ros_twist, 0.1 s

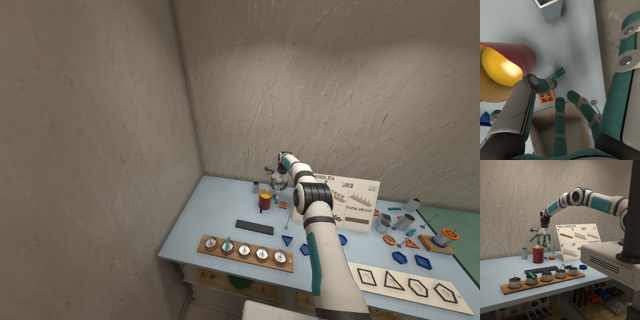R 803 108 942, 7 6 -100, 29 -96 -3, 25, tips 0 -21 147, 113 -37 129, 12 17 146, -12 17 147, -111 -36 131. Base. Camera 30 204 1709, 79 16 -59, 19 -98 0

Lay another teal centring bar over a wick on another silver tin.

twist: {linear: {x: -0.005, y: 0.001, z: -0.121}, angular: {x: 0.01, y: 0.22, z: -0.11}}
gripper: {position: 0.025}
thumb: {thumb_x: 0.000, thumb_y: 0.000, thumb_z: 0.000}
index: {index_x: 0.000, index_y: 0.000, index_z: 0.000}
middle: {middle_x: 0.000, middle_y: 0.000, middle_z: 0.000}
ring: {ring_x: 0.000, ring_y: 0.000, ring_z: 0.000}
little: {little_x: 0.000, little_y: 0.000, little_z: 0.000}
cmd_vel: {linear: {x: 0.000, y: 0.000}, angular: {z: 0.00}}
